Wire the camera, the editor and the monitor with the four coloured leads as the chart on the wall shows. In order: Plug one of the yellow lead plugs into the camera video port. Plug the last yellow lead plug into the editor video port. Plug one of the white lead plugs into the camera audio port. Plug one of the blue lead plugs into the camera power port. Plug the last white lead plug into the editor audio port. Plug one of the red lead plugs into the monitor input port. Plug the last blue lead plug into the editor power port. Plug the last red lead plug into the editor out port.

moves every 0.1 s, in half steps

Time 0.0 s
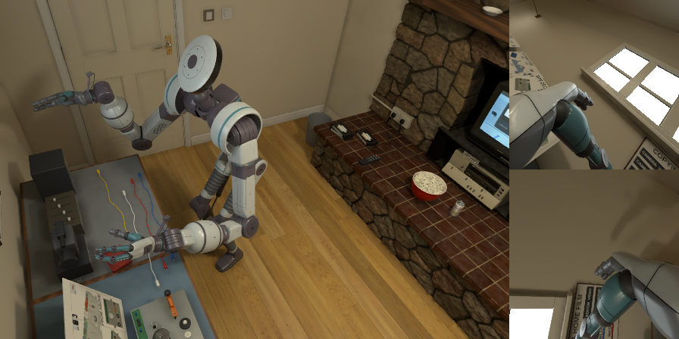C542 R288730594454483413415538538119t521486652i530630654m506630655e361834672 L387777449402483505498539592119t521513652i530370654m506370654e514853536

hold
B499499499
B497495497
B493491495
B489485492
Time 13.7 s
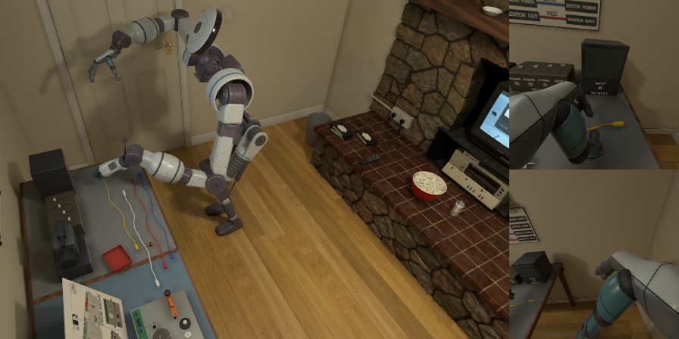C542 R303772730511582444402500480119t521486652i530630654m506630654e396730855 L328842605461582543575500567016t524467634i526416635m509445593e472850606

L499500501
L485506511500504500500
L468512521500510500500
L452518533500516497500
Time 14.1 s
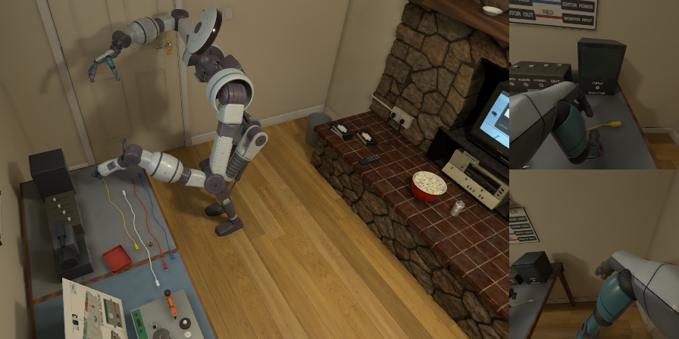C542 R303772730511582444402500480119t521486652i530630654m506630654e396730855 L325843607463582544577500564016t524468634i526416635m509446593e470849606

L445520537499518499500
L442520540500518500500
L445522537501516501500
L459526529501512501500
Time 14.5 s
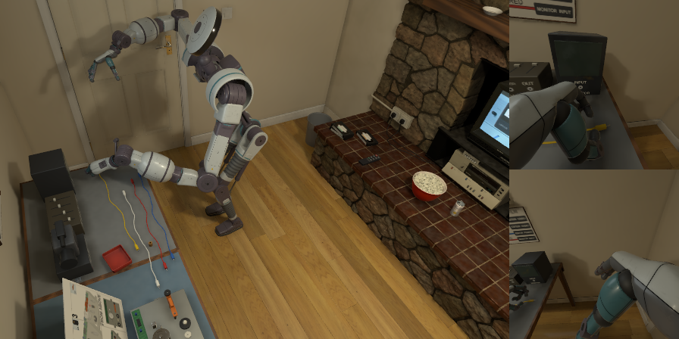C542 R303772730511582444402500480119t521486652i530630654m506630654e396730855 L314848615469582548584499554016t524468634i526416635m509446593e460847606

L475528517500508500500
L490530507
L496522501
L501522499
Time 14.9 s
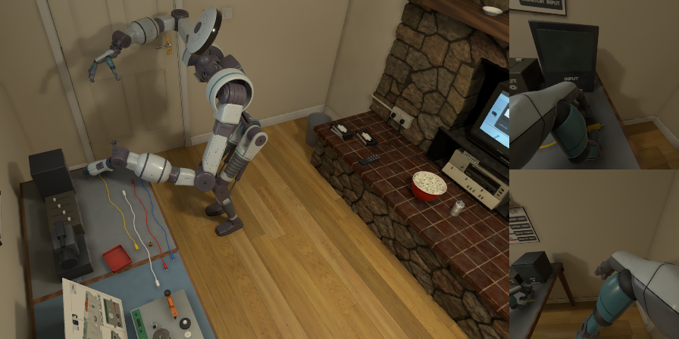C542 R303772730511582444402500480119t521486652i530630654m506630654e396730855 L311853617471582549586499551016t524468634i526416635m509446593e458847607

L501518499
hold
L500504500
hold
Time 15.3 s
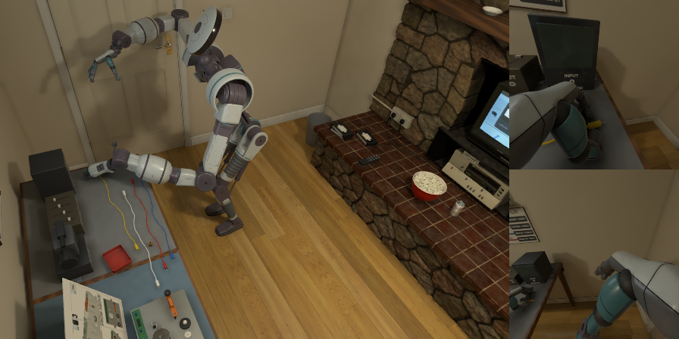C542 R303772730511582444402500480119t521486652i530630654m506630654e396730855 L311855617471582549586499551016t525468633i526416635m509446593e459847608

Lt499500500
hold
L500504500
L500508500t499501500
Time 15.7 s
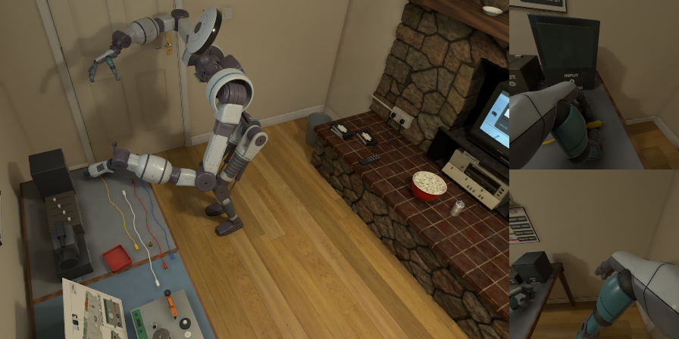C542 R303772730511582444402500480119t521486652i530630654m506630654e396730855 L311855617471582549586499551016t525467633i526416635m509446593e459847608

L500512500i499500500
L500514500
L500516500
hold
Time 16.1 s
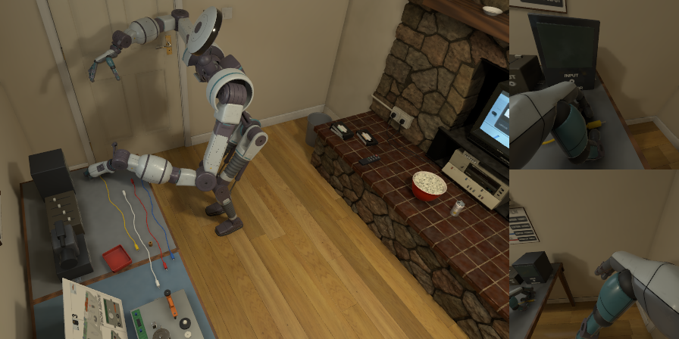C542 R303772731511582443402500480119t521486652i530630654m506630654e396730855 L311855617471582549586500551016t525468632i526416634m509446593e459847608

Lt498500501
Li499500501
hold
hold
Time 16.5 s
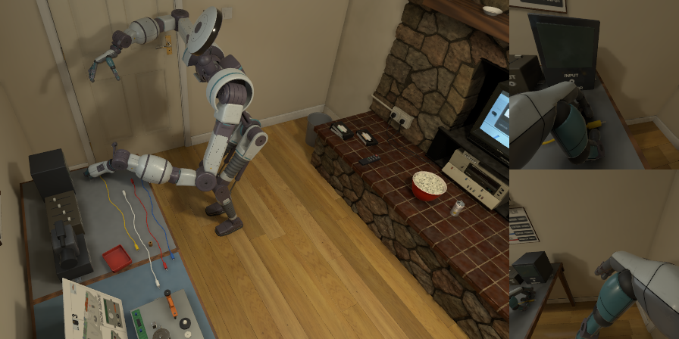C542 R303772730511582443402500480119t521486652i530630654m506630654e396730855 L311855617471582549586500551016t525468633i526416635m509446593e459847608

L503510500t497501501
L506504500i499499502
L506504500
L504504499t499499501i500501501
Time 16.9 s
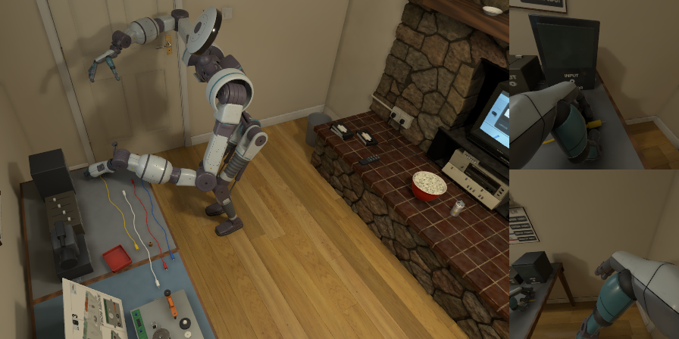C542 R303772730511582444402500480119t521486652i530630654m506630654e396730855 L312855617471582549586500551016t523468633i525415636m509446593e459847608

Lt501496500i501505500
Li501506499
Lt500496500i501506500
L500504500i500505500
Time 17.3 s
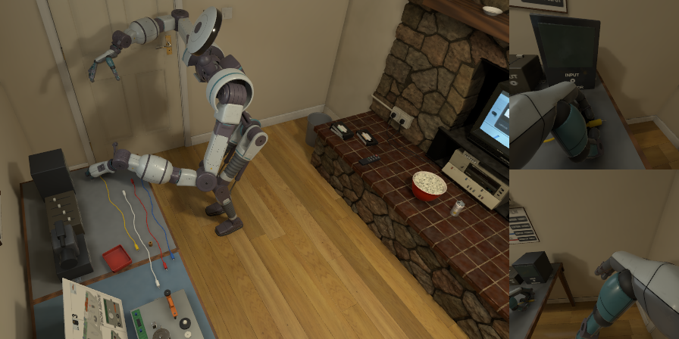C542 R303772730511582444402500480119t521486652i530630654m506630654e396730855 L312855617471582549586499551010t525465633i526421635m509446593e460848608

Li500505500
Lt499498500i500505500
Lt499497500i501505500
Lt499497500i501505500
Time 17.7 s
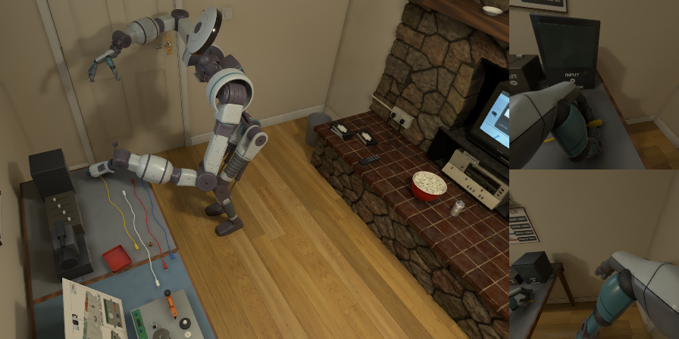C542 R303772730511582444402500480119t521486652i530630654m506630654e396730855 L312855617471582549586499551005t525462633i527427636m509446593e460848608

Lt499496500i501505500
Lt499496500i500505500
Lt499500500i500501500
Lt499498499i500502498m500500499
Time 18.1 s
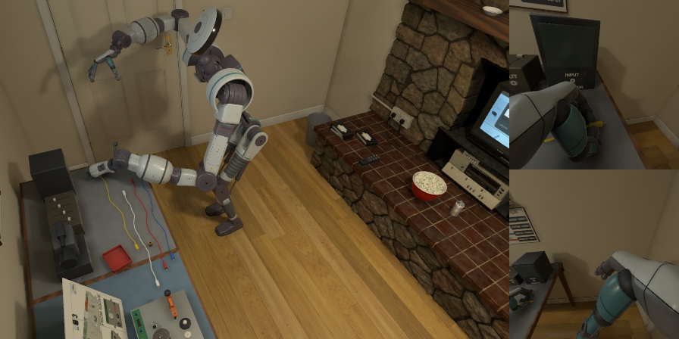C542 R303772730511582444402500480119t521486652i530630654m506630654e396730855 L312855617471582549586499551001t525460633i527431636m509446593e460848608

Lt500495498i501505497m500500496
Lt500493497i501506496
L499496499m500500496
L499490499t500493498i501507497m500500496
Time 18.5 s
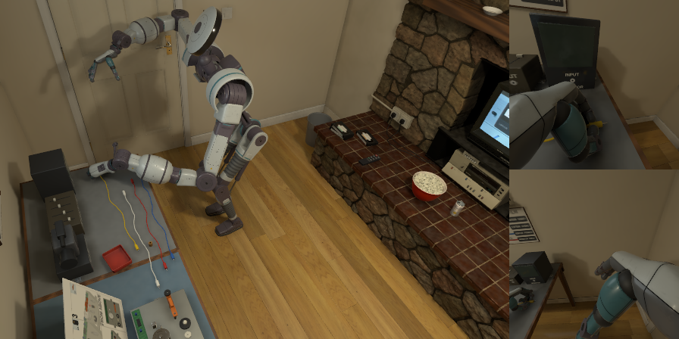C542 R303772730511582444402500480119t521486652i530630654m506630654e396730855 L312855617471582549586499551000t525459632i528432635m509446589e460848608

L499482499t500494499i501506498m500500496
L500476500t500496500i500504499m500500496
L500470500t501497499i501503498m500500496
L500468500
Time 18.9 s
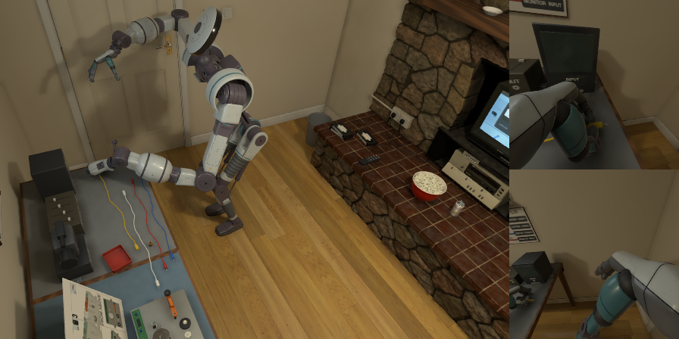C542 R303772730511582444402500480119t521486652i530630654m506630654e396730855 L312851617471582549586499551000t524459633i527432636m509446584e458847607

L500468500m500499498
L500470500
L500478500
L500486500
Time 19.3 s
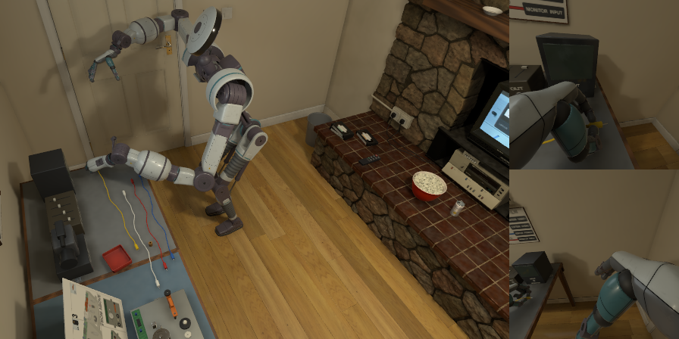C542 R303772730511582444402500480119t521486652i530630654m506630654e396730855 L312845617471582549586500551000t524459633i528432635m509445582e457846606

hold
L500498500
hold
hold
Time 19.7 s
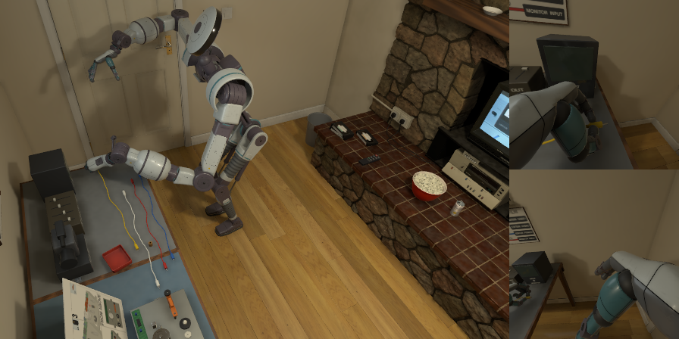C542 R303772730511582444402500480119t521486652i530630654m506630654e396730855 L312844617471582549586499551000t524459633i528432635m509445582e456846606

L501478501501498501500
L501456501504498504500e493494493
L501430501505496506500
L503422500507496505500i500503499
